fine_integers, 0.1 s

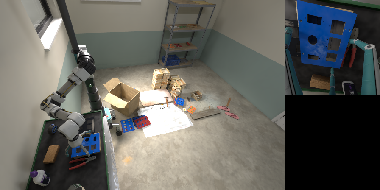R -150 -708 985, 0 0 -100, -50 -87 0, 175, tips 0 -135 179, 53 30 200, -84 48 200. Base. Camera 38 -1168 1911, 33 62 -71, 91 -41 7
-15038,-70802,98502,-30335,8057,34,17490,0,-13546,17860,5264,3017,19990,-8393,4813,19978,0,0,0

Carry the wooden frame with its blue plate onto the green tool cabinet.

-15215,-71874,100352,-30333,8045,41,17456,0,-13550,17855,5300,3100,20068,-8390,4800,19985,0,1,0
